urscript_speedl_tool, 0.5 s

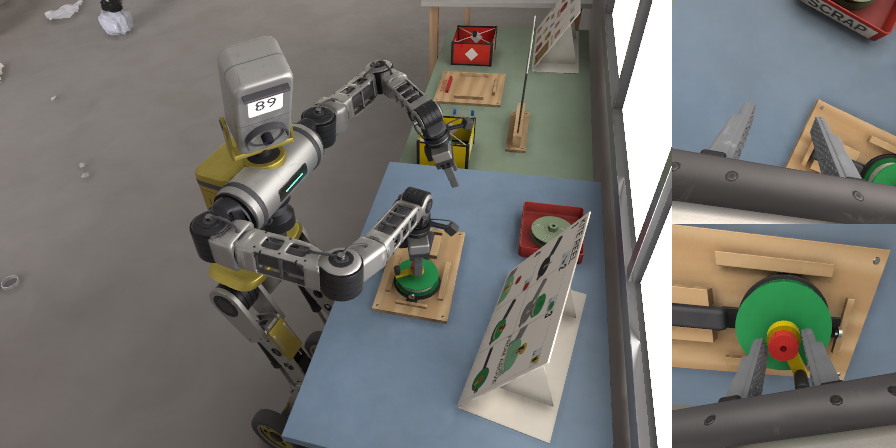R 95 1037 963, 0 100 0, 2 0 -100, 37. L 224 956 1212, 34 94 -3, -9 0 -100, 59. Base. Camera 1118, -7 67 74, 99 11 0

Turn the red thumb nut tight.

speedl(in_tool([0.000, 0.000, 0.000, 0.00, 0.00, -0.05]), a=5) # right
rq_move(170) # right
speedl(in_tool([0.000, 0.000, 0.000, 0.00, 0.00, 0.00]), a=5) # left
rq_move(117) # left
set_base([0.000, 0.000, 0.000])
